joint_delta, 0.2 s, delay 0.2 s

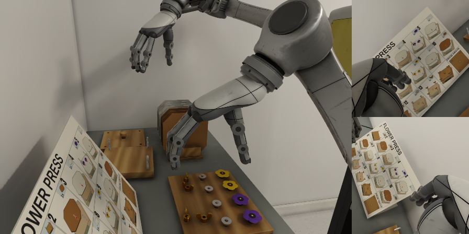R joints 97 64 -80 121 82 -58 36, 622 -105 379, 4 -11 -99, 70 71 -5, 104, tips 9 -10 133, 25 112 135, 7 113 135, -11 113 131. L joints 34 43 -26 144 36 -115 61, 519 218 257, 0 0 -100, -100 0 0, 104, tips 9 10 133, 25 -112 135, 6 -113 135, -11 -113 131. Torso joints 742. Base. Camera 599 571 454, -5 -94 -33, -100 5 2

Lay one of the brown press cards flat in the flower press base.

R612558364491587612501500i500500500m500500500r500500500 L500500500500500500500500 B500500500
